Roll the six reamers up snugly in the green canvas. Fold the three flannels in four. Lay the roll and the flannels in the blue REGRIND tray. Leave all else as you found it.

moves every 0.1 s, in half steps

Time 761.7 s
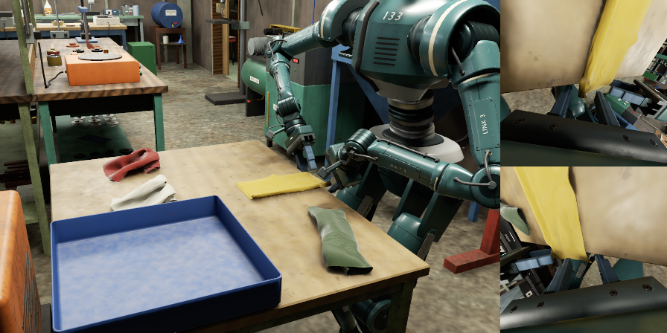C522 R546633561526574438471567568044e527557661 L557632540480574565465433565042e624596455

R504500491 L498506510
R504500491e491504491 L497506508
R503502492 L498504505
R502500495 L497502504
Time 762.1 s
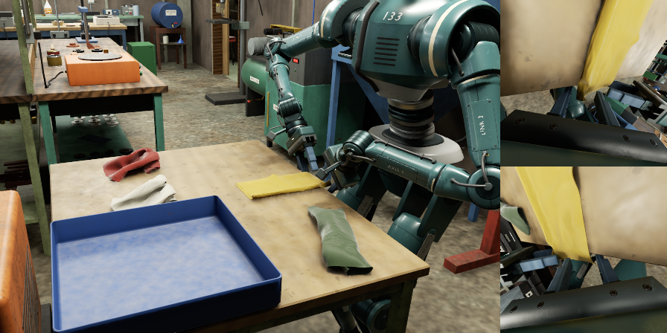C522 R546633560526574438471567568044e526559660 L556633541480574565465433565042e623597457

R501500497
hold
L500500500
hold
R500500500500500500497 L500500500500500500497
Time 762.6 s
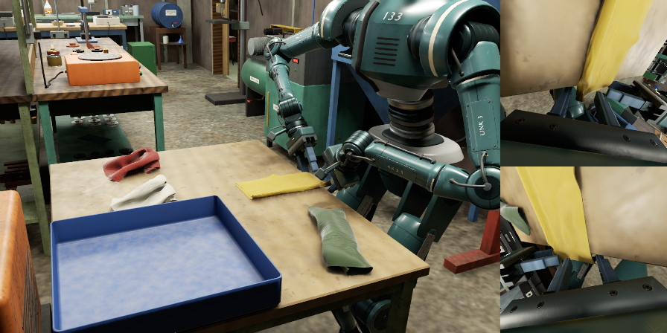C522 R546633559526574438471567568044e526559660 L556633542480574565465433565042e623597457

hold
L500500500500500500497
R500500500500500500497
L500500500500500500497
